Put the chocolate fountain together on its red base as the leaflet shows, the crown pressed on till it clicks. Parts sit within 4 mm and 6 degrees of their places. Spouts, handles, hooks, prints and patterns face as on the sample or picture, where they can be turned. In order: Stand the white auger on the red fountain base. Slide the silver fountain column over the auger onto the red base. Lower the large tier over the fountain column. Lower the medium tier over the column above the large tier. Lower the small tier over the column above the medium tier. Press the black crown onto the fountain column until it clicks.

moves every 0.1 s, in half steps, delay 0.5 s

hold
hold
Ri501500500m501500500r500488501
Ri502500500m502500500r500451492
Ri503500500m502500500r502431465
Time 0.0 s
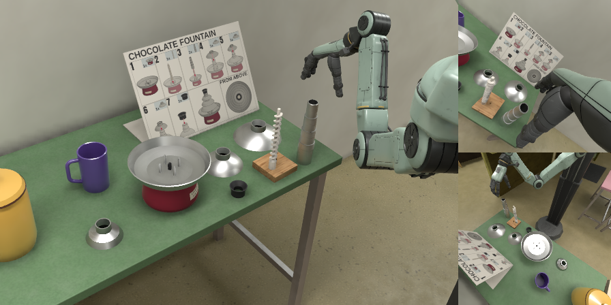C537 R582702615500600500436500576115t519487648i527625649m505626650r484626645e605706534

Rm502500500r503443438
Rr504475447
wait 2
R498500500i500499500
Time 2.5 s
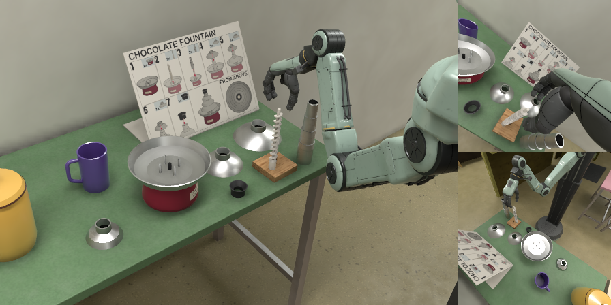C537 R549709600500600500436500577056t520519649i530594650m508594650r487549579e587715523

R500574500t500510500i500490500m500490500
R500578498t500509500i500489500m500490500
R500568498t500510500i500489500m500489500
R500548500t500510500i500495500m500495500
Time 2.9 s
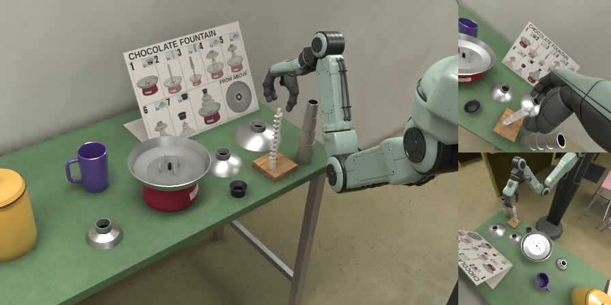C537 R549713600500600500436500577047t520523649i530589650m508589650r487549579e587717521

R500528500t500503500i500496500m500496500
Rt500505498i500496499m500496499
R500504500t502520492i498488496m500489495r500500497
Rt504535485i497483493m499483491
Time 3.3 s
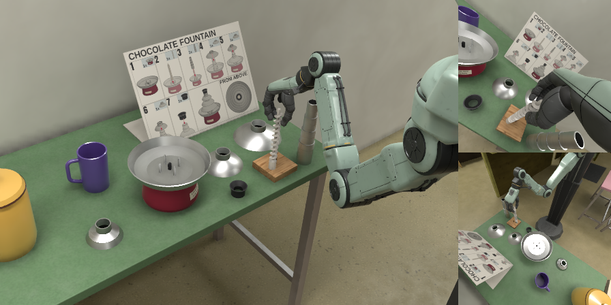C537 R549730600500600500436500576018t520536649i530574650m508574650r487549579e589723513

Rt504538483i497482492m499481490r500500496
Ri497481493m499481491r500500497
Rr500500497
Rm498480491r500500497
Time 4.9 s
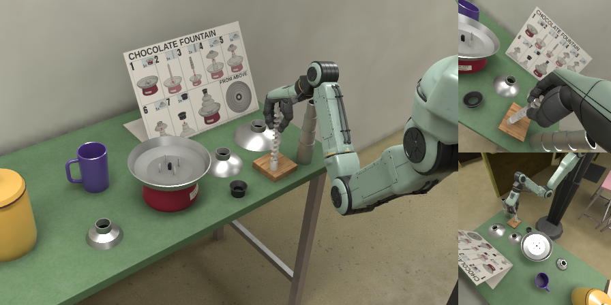C537 R549731600500600500436500577013t520540648i531570650m507574650r486551567e590724512

R417438472500518500500t502529489i497486494m500483492
R410450469500520500500t503532486i497484493m500481490
R406460466502522500500t503535484i497482492m500479489
R404466466502522500500
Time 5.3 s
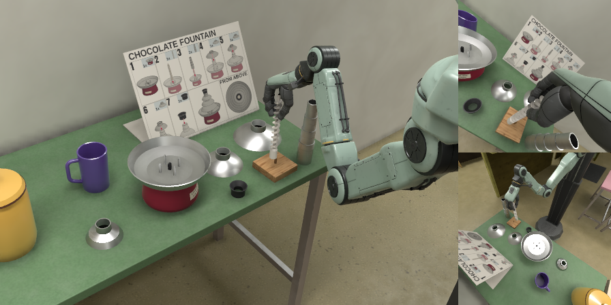C537 R545716599500600501439499579013t520540648i531570650m507573650r486552567e585719518

R402472465502524500500
R402476467502524500500
R400480465502524500500
R400484465502524500500t503533486i495484494m500479490
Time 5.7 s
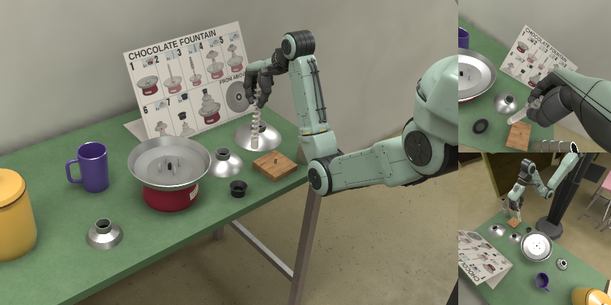C537 R523704591499600502454498589012t520540648i532569649m507573650r486552567e571714518

R400488465502522500500
R400490465502522502500t503531487i496484494m499480490
R400496465502520502500t502530488i496485494m498482491
R402502465502518500500t502528489m499483492
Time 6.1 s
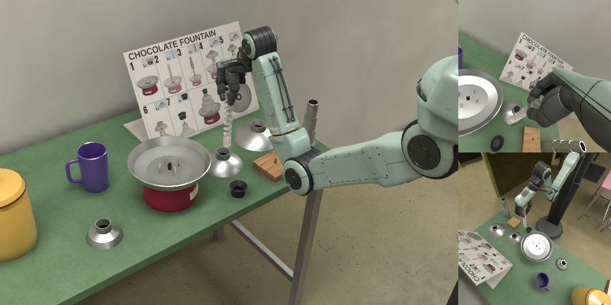C537 R501699583500600502472498596012t520540648i532569649m507573650r486552567e554708513

R415514471502514500500t502527489i497486494m500482491
R436524479502510502500
R467532489
R490532497t502529488i496485494m500481491
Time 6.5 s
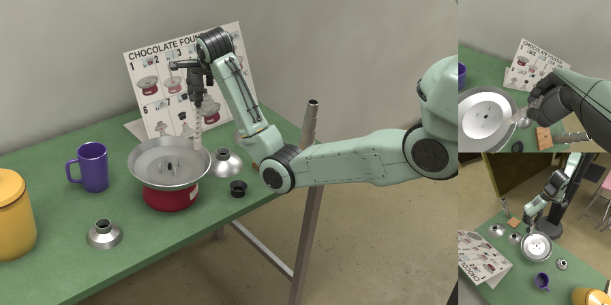C537 R479697575500600503488497599012t520540648i531570650m507574650r486552567e539701506

R500522500t502528489i496486494m500482491
Rt501521493i497490496m500485493
hold
Ri498489496
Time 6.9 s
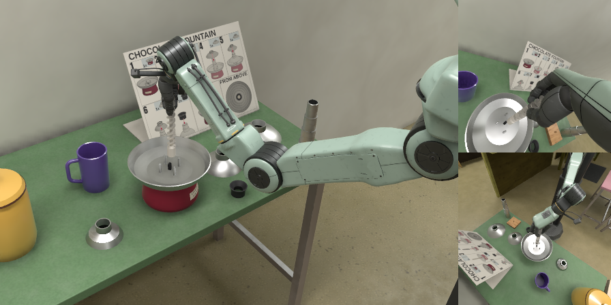C537 R467703571500600504494496600012t520540648i531569649m507573650r486552567e532697501

R502500500t501522492
Rt502524492
Rt502525491m500484492
Ri497488495
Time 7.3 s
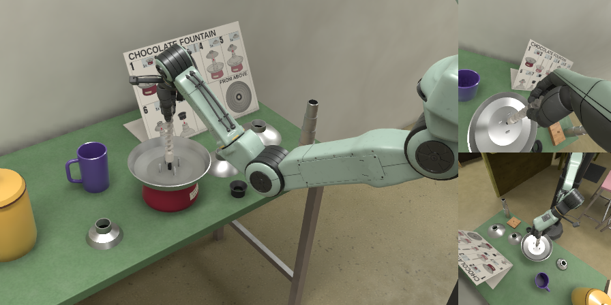C537 R467705571499600504494496600013t520539648i531570649m507573650r486552567e533698500

R500502500
R502508500500502498500
R502508502
hold
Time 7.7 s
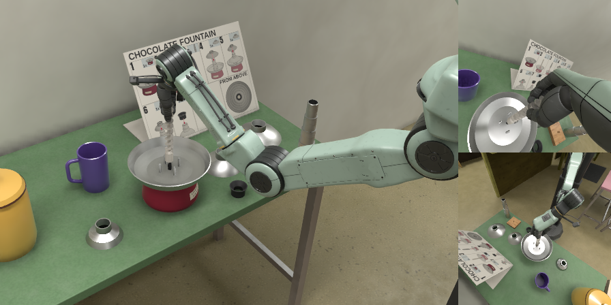C537 R467705571499600504494496600013t520539648i531569649m508573650r486552567e533698500

R500500500
hold
hold
R500502500498500500500
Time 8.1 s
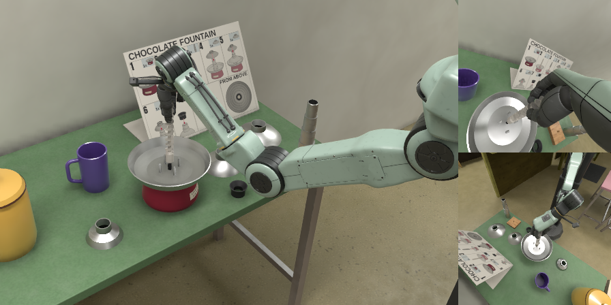C537 R467706571500600504495496600013t520539648i531569649m508573650r486552567e533699500

R500504500
R500506500
R500510500
R500512500
R500510500
R500510500
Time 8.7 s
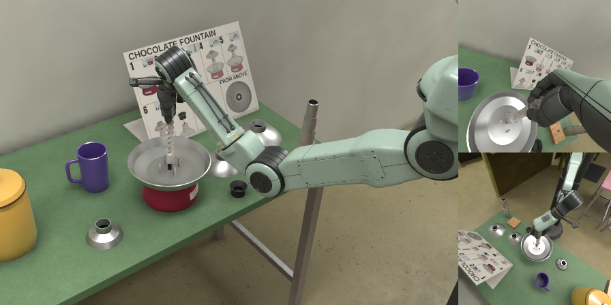C537 R467707571500600503495497600013t520539648i531569649m508573650r486552567e533699500

R500510500
R500510500
R500510500
R500510500
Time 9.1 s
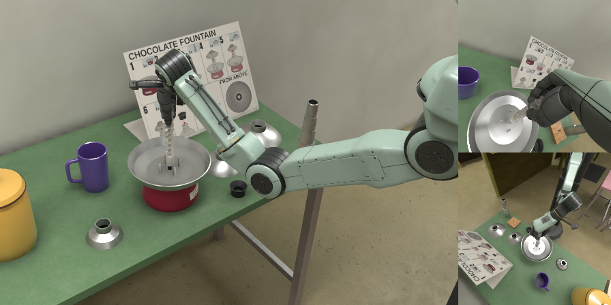C537 R467709571500600503495497600013t520539648i531569649m508573650r486552567e534700500

R500510500
R500512500
R500512500
R500510500
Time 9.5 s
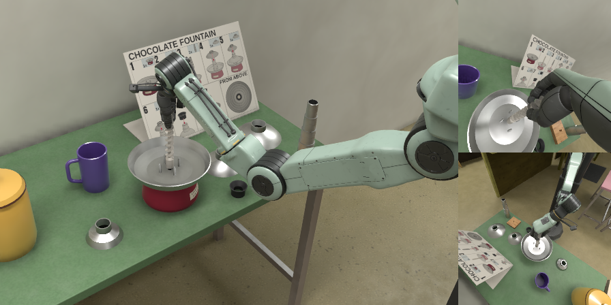C537 R467712571500600503495497600013t520539648i531569649m508573650r486552567e534701499

Rt503529489i496487495m499482491
R500500502t504534485i496484493m499479489
R500500500t504536484i496483493m499478489
hold
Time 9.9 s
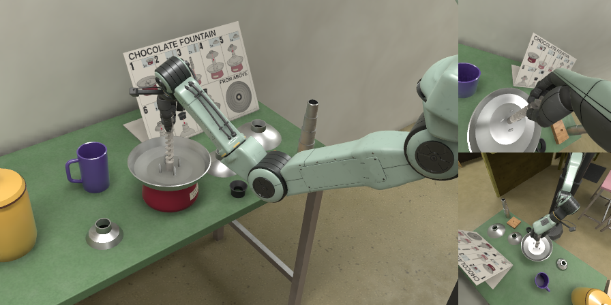C537 R467714571500600504495496600013t520539648i531569649m508573650r486552567e535702499

Rm497479489
hold
hold
Rt504529489i497486495m501481491
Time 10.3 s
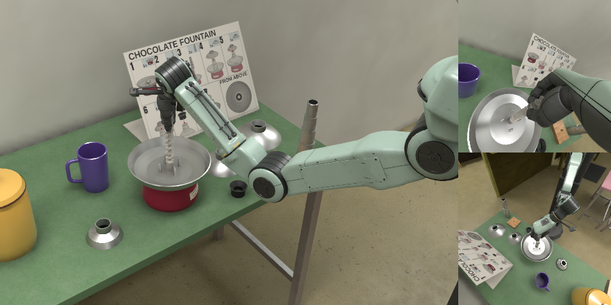C537 R467714571500600503495497600013t520539648i531569649m510573650r486552567e535702499

R502500500t502511497i499495498m501493497
R502498500t500499500i501500500m501500500
Rm500501500
R500496500i500501500
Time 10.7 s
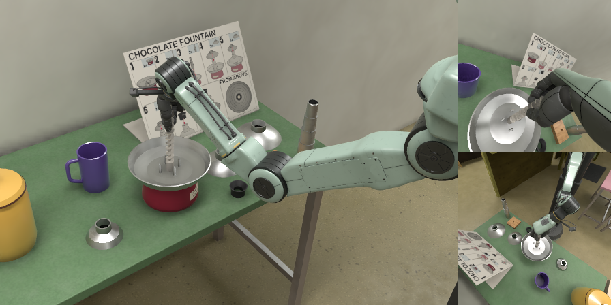C537 R467714571500600504495496600012t520540648i530569649m505573649r486552567e535702499

R500490500t500500499m500501500
R500478500t500498500i499503500m500502500
R500462500t500494500i499508500m500506499r500499503
R500440500t500490500i500512500m501510499r500499506
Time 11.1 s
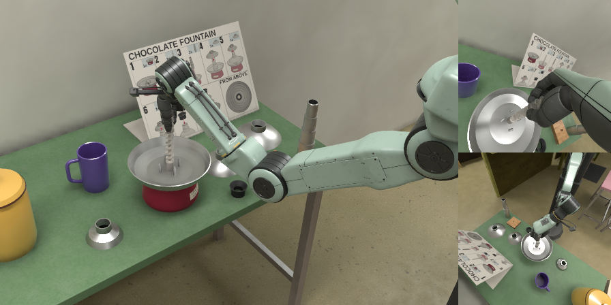C537 R467713571500600503495497600016t520537648i531570649m507575650r486552567e535702499

R502424500t500490500i500513500m501511500r500499506
R508432503t500490501i500512501m501510501r500499506
R519448509498498498500t500490501i500511501m501510501r500498505
R547470521t500489500i500510500m500510500r501498505
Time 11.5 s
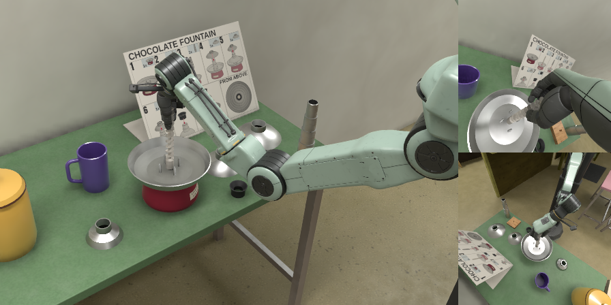C537 R467709571500600504495496600022t520535648i531575649m507578650r486552568e534700500

R576488533498498500500t500489500i500510500m500511500
R591504540498496502500t500490500i500510500m500509500
R597512540500494500500m500505500
R597518540500494500500
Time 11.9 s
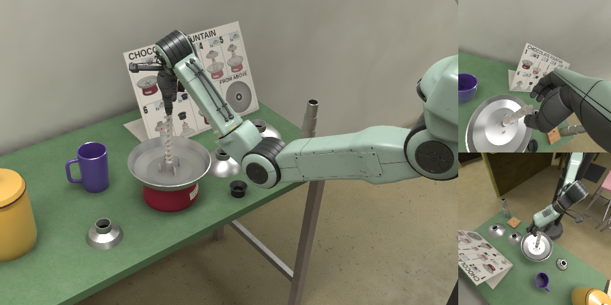C537 R469694572501600503494497600051t519522649i531591650m508592650r486550576e530692503

R595520540498496500500
R595522540498496498500
R595524540498494498500
R597524540498494500500
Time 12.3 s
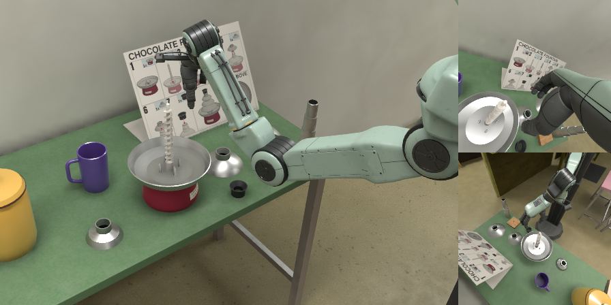C537 R490694581500600503490497599076t519509649i531604650m508604650r487548579e540699509

R597522540
R595522540500498500500
R595522538498496500500
R595520538
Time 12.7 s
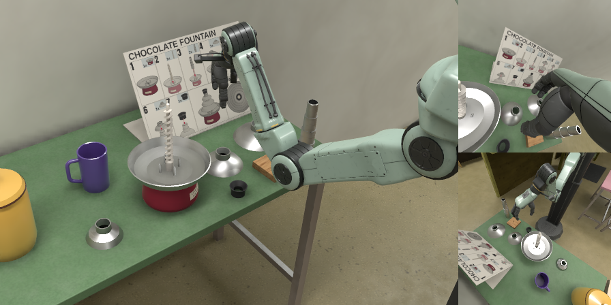C537 R509699589501600502487498599076t519508649i531604650m508604650r487548579e554706515

R595522540
R595520540
R597518540
R597518538
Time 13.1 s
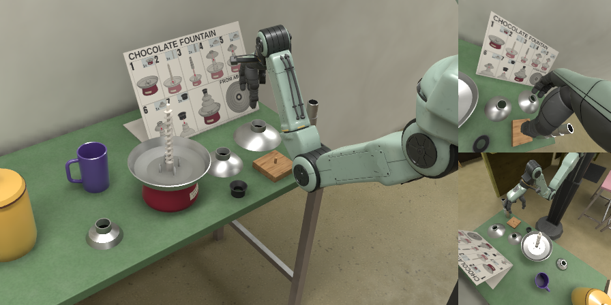C537 R530704599500600501484499599076t519508649i531604650m508604650r487548579e568711520

R595518538498498500500
R594516538
R588514537
R569514528
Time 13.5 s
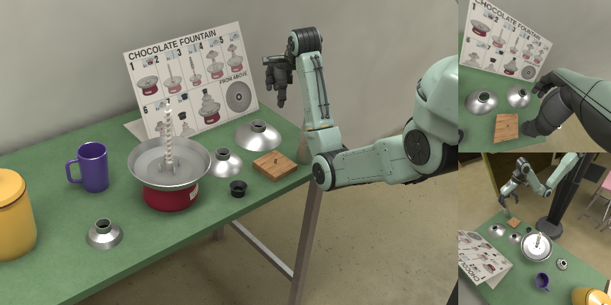C537 R552708608500600500483500599077t519508649i531604650m508604650r487548579e581714523

R544512517
R519508507
R504504501
hold
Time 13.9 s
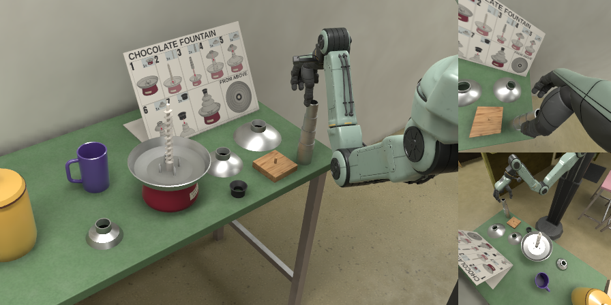C537 R573712617500600499482501598077t519508649i531604650m508604650r487548579e593713526

hold
hold
R500514500t500504500i500498500m500496500
R498532500t500508500i500495500m500493500
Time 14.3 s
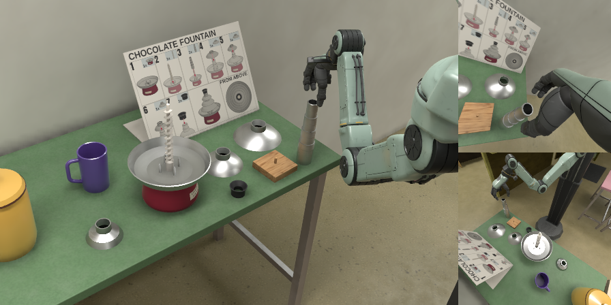C537 R579714619500600499482501598077t519508649i531604650m508604650r487548579e596713527

R498556500t500511500i500492500m500490500
R500574500t500511500i500490500m500490500
R500576498t500510500i500489500m500490500
R500566500t500509500i500489500m500490500
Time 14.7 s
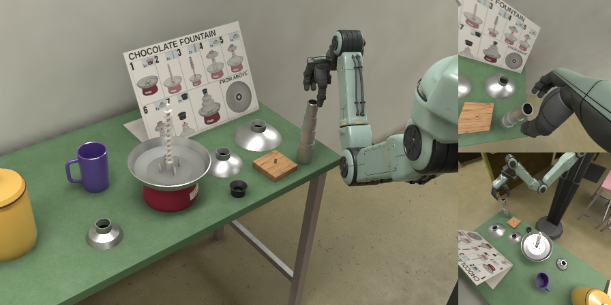C537 R579716619500600499482501598073t520510649i531603650m508602650r487548579e596714526

R500546500t500509500i500489500m500489500
R500528498t500509500i500490500m500489500
R500512498t500501500i500497500m500501500
Rt501514496i499493498m500494497r500500499
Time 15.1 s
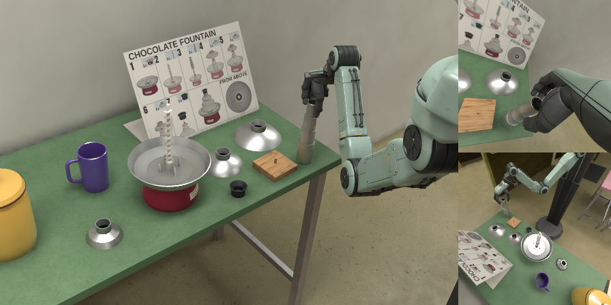C537 R579730619500600499482501598049t520522649i531592650m508590650r487548579e597720520

R500502500t503530491i498486496m500487494r500500496
Rt504535488i498483494m500483493
Rt503527492i498486496m500487495r500500496
Rr500500497
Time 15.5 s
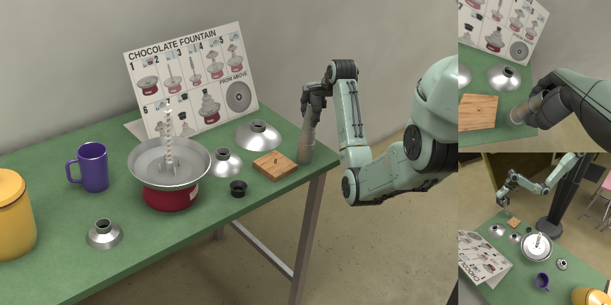C537 R579737619500600499482501598036t520527650i531583651m508582651r487548579e597722516

Rr500500497
Rr500500497
Rr500501497
Rr500501497
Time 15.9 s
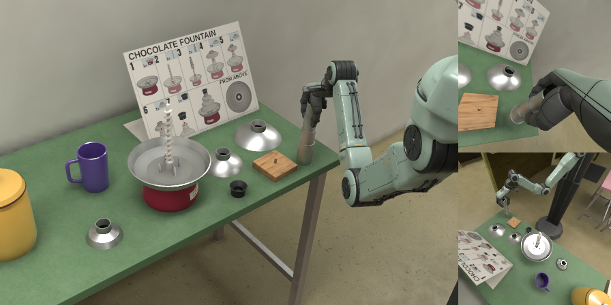C537 R579737619500600500482501598033t520530649i531582650m508582650r487549574e597722516

R498496500
R498484500r499501498
R496466499500498500500t503529491i498485496m499486495
R484440496502492500500t503533489i498483495m499484494r500502499
